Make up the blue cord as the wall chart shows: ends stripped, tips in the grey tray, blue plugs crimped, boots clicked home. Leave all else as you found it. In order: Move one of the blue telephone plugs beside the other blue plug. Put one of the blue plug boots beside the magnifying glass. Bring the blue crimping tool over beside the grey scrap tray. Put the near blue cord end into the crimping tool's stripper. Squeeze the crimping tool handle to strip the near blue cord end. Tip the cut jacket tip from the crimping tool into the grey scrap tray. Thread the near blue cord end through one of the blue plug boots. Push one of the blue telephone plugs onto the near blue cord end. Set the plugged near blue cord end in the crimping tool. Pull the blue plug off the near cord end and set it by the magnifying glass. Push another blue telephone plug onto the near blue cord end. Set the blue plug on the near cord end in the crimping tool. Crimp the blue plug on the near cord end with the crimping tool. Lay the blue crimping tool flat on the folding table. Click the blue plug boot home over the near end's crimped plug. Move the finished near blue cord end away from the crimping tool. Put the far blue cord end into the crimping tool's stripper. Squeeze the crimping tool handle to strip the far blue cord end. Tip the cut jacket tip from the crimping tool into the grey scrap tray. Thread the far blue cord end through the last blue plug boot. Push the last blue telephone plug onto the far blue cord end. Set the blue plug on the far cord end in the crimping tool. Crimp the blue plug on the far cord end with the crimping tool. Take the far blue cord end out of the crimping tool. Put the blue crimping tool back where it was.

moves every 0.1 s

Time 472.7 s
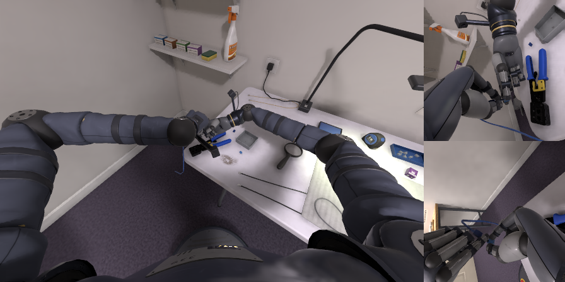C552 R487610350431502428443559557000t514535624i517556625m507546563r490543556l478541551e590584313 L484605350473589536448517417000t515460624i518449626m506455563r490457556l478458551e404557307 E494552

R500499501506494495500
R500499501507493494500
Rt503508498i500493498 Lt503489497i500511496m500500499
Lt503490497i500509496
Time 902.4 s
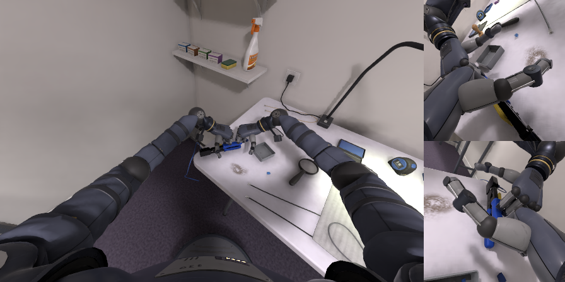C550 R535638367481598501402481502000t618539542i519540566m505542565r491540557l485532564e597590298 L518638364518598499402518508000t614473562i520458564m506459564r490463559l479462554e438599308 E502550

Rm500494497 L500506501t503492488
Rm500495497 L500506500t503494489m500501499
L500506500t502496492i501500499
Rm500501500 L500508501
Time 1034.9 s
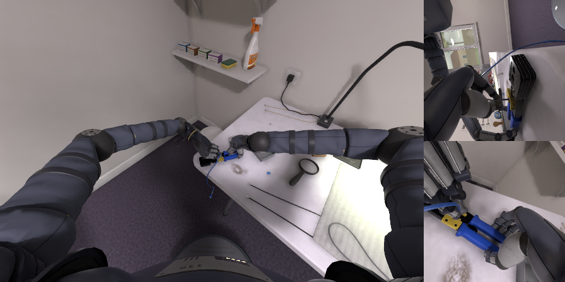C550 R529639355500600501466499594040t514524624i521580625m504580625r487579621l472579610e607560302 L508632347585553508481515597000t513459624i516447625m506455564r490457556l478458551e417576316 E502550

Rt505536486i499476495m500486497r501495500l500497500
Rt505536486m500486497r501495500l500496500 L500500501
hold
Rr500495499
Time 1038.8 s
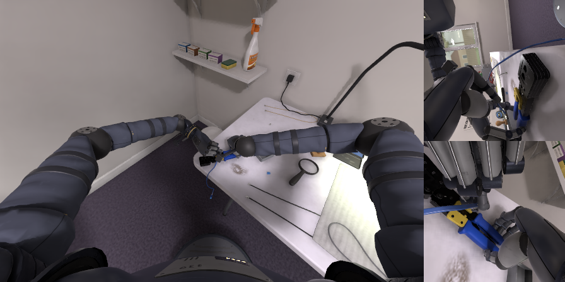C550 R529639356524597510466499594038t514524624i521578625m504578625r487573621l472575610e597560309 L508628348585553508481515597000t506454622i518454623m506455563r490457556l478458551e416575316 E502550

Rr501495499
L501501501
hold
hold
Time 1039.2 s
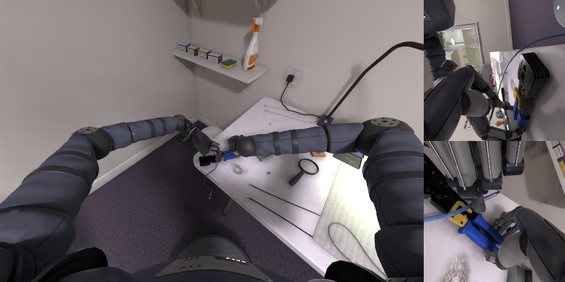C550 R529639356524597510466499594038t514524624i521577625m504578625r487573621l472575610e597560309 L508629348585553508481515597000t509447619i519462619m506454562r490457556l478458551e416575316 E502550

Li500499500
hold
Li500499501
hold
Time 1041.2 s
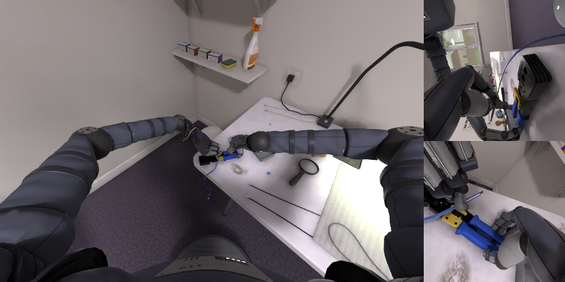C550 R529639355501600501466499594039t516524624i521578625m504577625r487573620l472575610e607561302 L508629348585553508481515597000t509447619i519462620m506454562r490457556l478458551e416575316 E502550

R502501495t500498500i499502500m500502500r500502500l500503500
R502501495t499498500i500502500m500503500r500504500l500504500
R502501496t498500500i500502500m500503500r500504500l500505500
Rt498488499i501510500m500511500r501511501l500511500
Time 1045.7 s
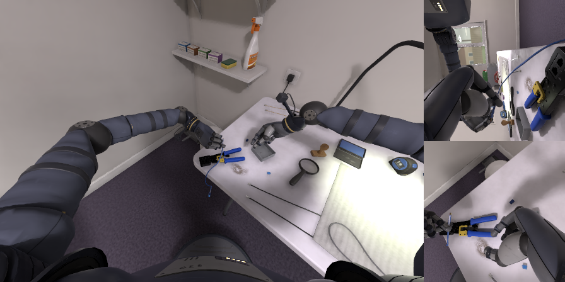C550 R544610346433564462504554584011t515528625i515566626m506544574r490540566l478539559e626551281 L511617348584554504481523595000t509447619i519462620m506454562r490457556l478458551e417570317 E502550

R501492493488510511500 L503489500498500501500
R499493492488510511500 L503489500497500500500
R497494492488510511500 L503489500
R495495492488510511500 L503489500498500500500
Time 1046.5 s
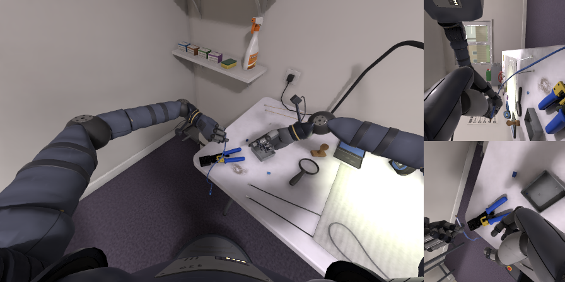C550 R539605340407524471503581558012t515527625i515566626m506544574r490540566l478539559e630556275 L514608348584555500481529594000t509447619i519462620m506454562r490457556l478458551e418566319 E502550

R489502495488510511500 L502491500498501500500
R489503496488510511500 L502492500498500501500
R489504496488510511500 L502493500
R488505497489510511500 L502494500499500500500
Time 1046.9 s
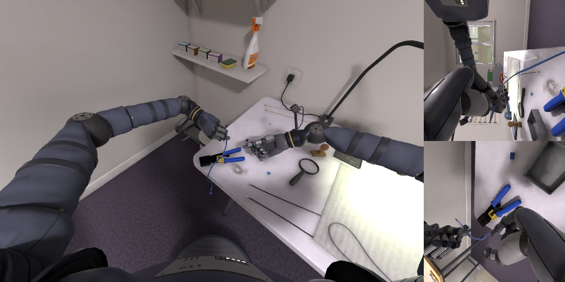C550 R534605338401504484496591542012t515527625i515566626m506544574r490540566l478539559e630559274 L515605348583555498481532593000t509447619i519462620m506454562r490457556l478458551e419565319 E502550

R488505498489510511500 L501495500
R488505498488510511500 L501496500499500500500
R488505498488510511500
R489505498489510510500 L500499500
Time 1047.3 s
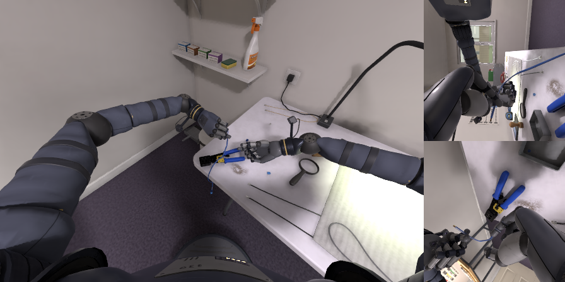C550 R528607338401485500486595527012t515527625i515566626m506544574r490540566l478539559e629564273 L515603348583555498481533593000t509447619i519462620m506454562r490457556l478458551e420564319 E502550

R493503498493506506500 L500499500
R498501499
hold
hold
hold
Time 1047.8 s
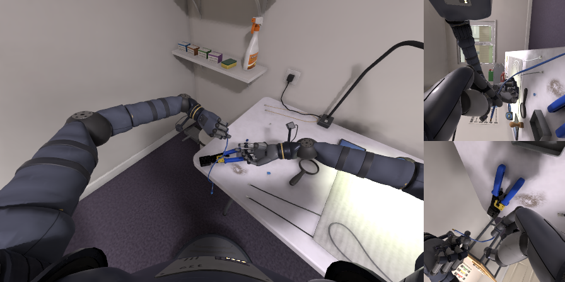C550 R527607338402480506482596522012t515527625i515566626m506544574r490540566l478539559e629566273 L515603348583555498481533593000t509447619i519462620m506454562r490457556l478458551e420564320 E502550

hold
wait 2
R487501506506500503500t500506499i500495499
R475503511512500505500t501518495i502483495m500500498r500501498l501500498e487531508
R475501508514500506500t500506499i500495499m499500500r500501500l501500500e487536502 L499500500
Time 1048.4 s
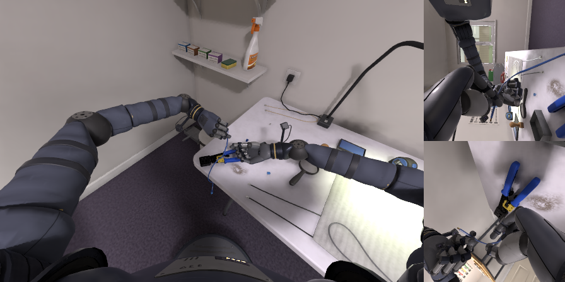C550 R520608341403475503477592533000t516538622i516555623m506544573r490540565l479539559e626572275 L515603348583555498481533593000t509447619i519462620m506454562r490457556l478458551e420564319 E502550

R483498503514501506500t501514495i502487495m500500498r500500499l501500499
R489497501509501503500t499494502i499506502m500500501r500500501l500500501 L500499499
R492498500t500503499i500497499m500500499r500500499l500500499
Rt500492503i499507503m500500501r500500501l500500501
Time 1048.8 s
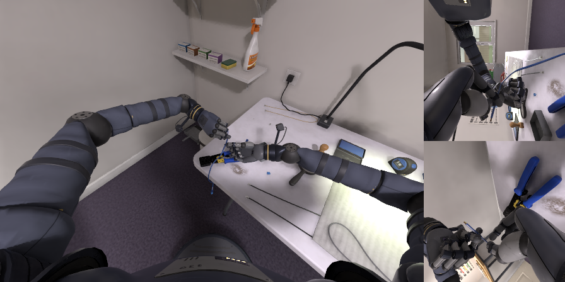C550 R516607341404471501474587542000t515540622i517555623m506544573r490540565l479539559e623580275 L515603348583555498481533593000t509447619i519462620m506454562r490457556l478458551e420564320 E502550

Rt500494502m500500501
R500499499t499493502
hold
Rt500499500
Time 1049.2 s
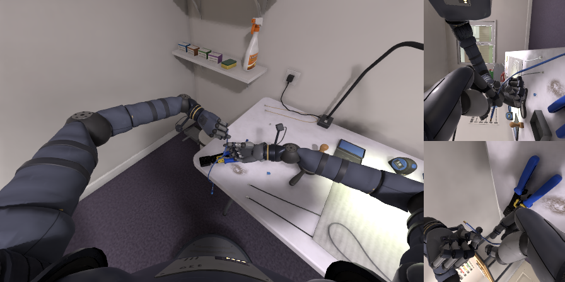C550 R516607341404471501474587542004t515532624i516560626m506544574r490540566l479539560e623580275 L515603348583555498481533593000t509447619i519462620m506454562r490457556l478458551e420564320 E502550

hold
hold
hold
R499499500t500503500i500496500
Rt500505500i500495500
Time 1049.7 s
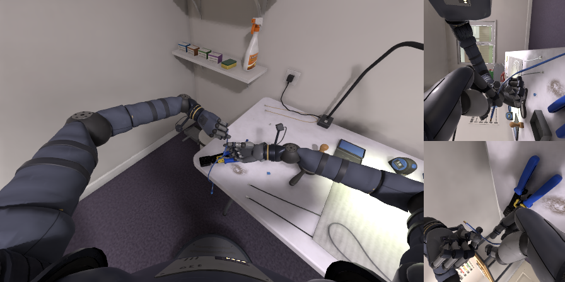C550 R516607341404471501474587542003t515533624i516560626m506544574r490540566l479539560e623580275 L515603348583555498481533593000t509447619i519462620m506454562r490457556l478458551e420564319 E502550

Ri501494500
Rt500504500i501494500
Rt500504500i501494499
Rt500504500i501494498
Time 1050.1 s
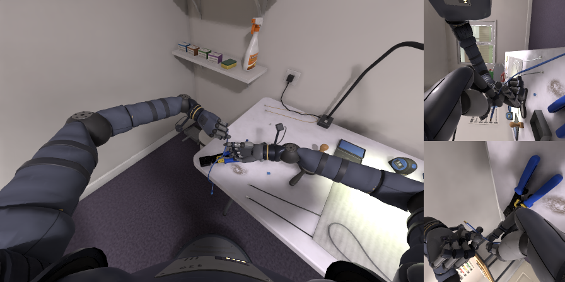C550 R515607341404471501474587542000t515538625i517553626m506544574r490540566l479539560e623580275 L515603348583555498481533593000t509447619i519462620m506454562r490457556l478458551e420564319 E502550

Rt500505500i501494498
Rt500506500i501496499
Rt500507499i500496499
hold
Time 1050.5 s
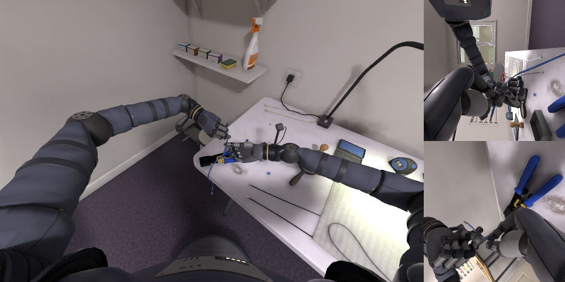C550 R515607341404471501474587542000t515541625i517553626m506544574r490540566l479539560e623580275 L515603348583555498481533593000t509447619i519462620m506454562r490457556l478458551e420564319 E502550

Ri500497499
Rt500507497i501494498m500500498r500500498l500500498
Rm500500497r500500497
Rt500506498m500500497r500500497l501500497
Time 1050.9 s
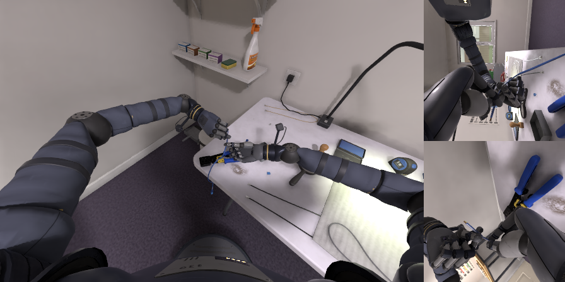C550 R515607341404471501474587542000t515541625i517552626m506544572r490540564l478539558e623580275 L515603348583555498481533593000t509447619i519462620m506454562r490457556l478458551e420564319 E502550

Rm500500497r500500497l501501498
Rt500508498i501494498m500500497l500501498
Rm500500497r500501498l500501498
Rm500500497r500501498
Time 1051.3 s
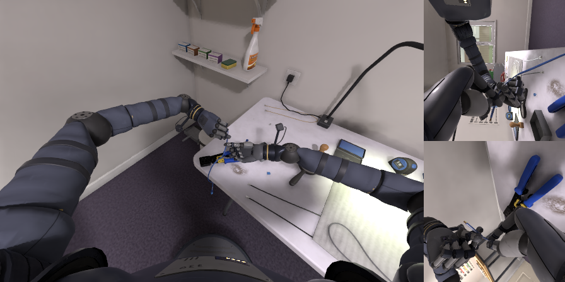C550 R515607341404471501474587542000t515542625i516552626m506544568r490541561l479540555e623580275 L515603348583555498481533593000t509447619i519462620m506454562r490457556l478458551e420564319 E502550

Ri501493498l500501498
Rr500501498
hold
hold
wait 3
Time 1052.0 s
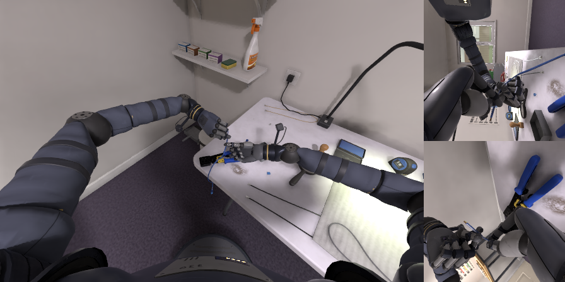C550 R515607341404471501474587542000t515541625i517552626m506544567r490542559l478541553e623580275 L515603348583555498481533593000t509447619i519462620m506454562r490457556l478458551e420564319 E502550

hold
hold
hold
hold
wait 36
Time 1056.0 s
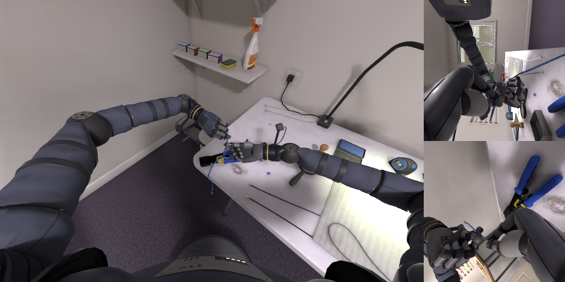C550 R515607341404471501474587542000t515542625i517551626m506544566r490542559l478541553e623580275 L515603348583555498481533593000t509447619i519462620m506454562r490457556l478458551e420564319 E502550

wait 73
Rt501512496i502490496m500500499
Ri502489496m500501498r499501498l500500499
Rt501513496m500501497l500501498
Rr500501498
hold
Rm500500499
hold
hold
hold
hold
hold
hold
hold
hold
hold
hold
hold
hold
hold
hold
R500500499
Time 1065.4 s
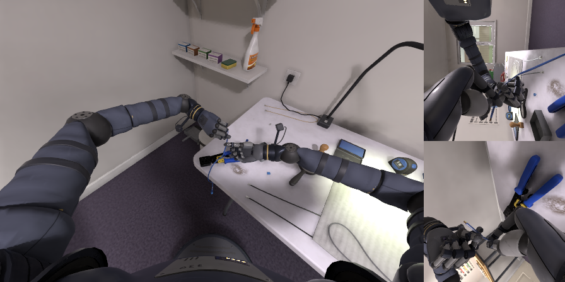C550 R515607341404471501474587542000t515542625i517552626m506545563r490543556l478542551e623580275 L515603348583555498481533593000t509447619i519462620m506454562r490457556l478458551e420564319 E502550

R499501498
R499501498
L500500500
R500500499
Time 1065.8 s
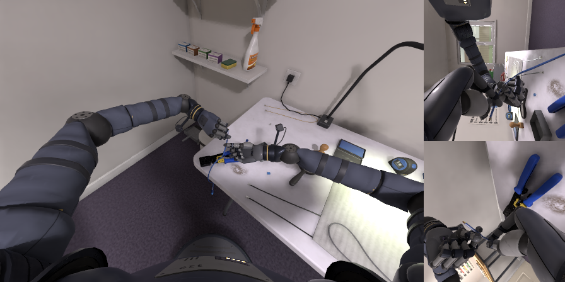C550 R515607341404471501474587542000t515542625i517552626m506545563r490543556l478542551e623580275 L515603348583555497481533593000t509447619i519462620m506454562r490457556l478458551e420564319 E502550

hold
hold
hold
hold
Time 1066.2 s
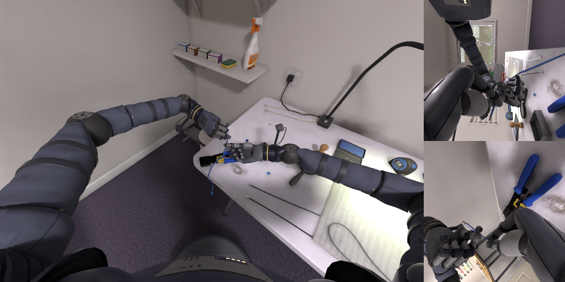C550 R515607341404471501474587542000t515542625i517552626m506545563r490543556l478542551e624580275 L515603348583555498481533593000t509447619i519462620m506454562r490457556l478458551e420564319 E502550

hold
hold
hold
hold
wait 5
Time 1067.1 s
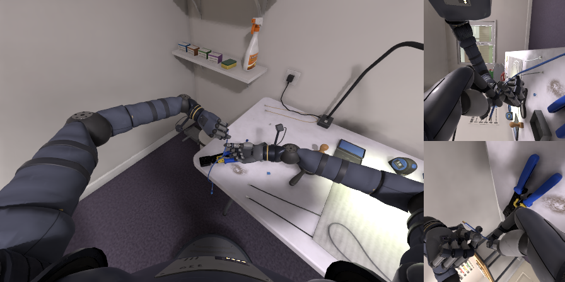C550 R515607341404471501474587542000t515542625i517552626m506545563r490543556l478542551e624580275 L515603348583555498481533593000t509447619i519462620m506454562r490457556l478458551e420564319 E502550

hold
hold
hold
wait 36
R500499501
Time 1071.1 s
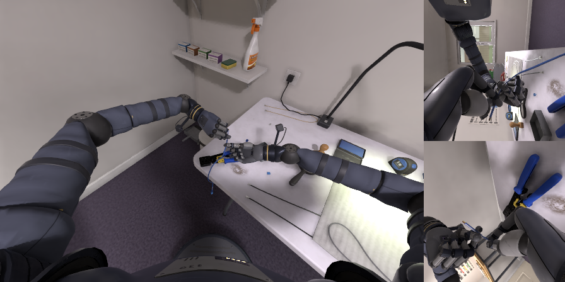C550 R515607341404471501474587542000t515542625i517552626m506545563r490543556l478542551e624580275 L515603348583555498481533593000t509447619i519462620m506454562r490457556l478458551e420564319 E502550

R500498502
R500499502
hold
hold
hold
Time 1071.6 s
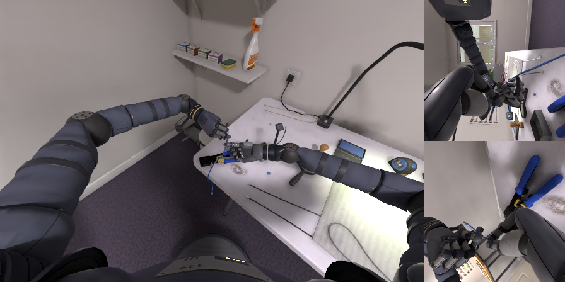C550 R515607341404471501474587542000t515542625i517552626m506545563r490543556l478542551e623580275 L515603348583555498481533593000t509447619i519462620m506454562r490457556l478458551e420564319 E502550

Lt507500501i499496502
Lt507503502i499494503
Lt507505503i498492504
Lt507506504i498491504m500501501l501501500
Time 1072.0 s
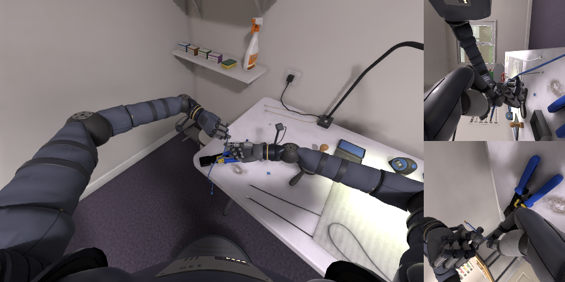C550 R515607341404471501474587542000t515542625i517552626m506545563r490543556l478542551e623580275 L515603348583555498481533593000t508447619i519461620m506454562r490457556l478458551e420564319 E502550

Lt507507504i498490504m500502503r500501502l501501501
Lm500502504l501501502
Li498490504m500501504r500501503l501501503
Lt507508504m500501504r500501503
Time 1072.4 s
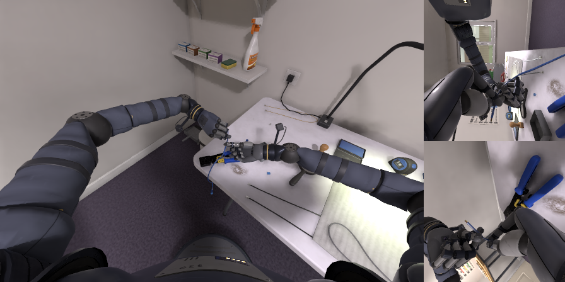C550 R515607341404471501474587542000t515542625i517552626m506545563r490543556l478542551e623580275 L515603348583555498481533593000t508447620i519461620m506455564r490458559l479459553e420564319 E502550

Lm500501505l500501502
Li498489505r500500502
Lm500501505l500500501
Ll500500501
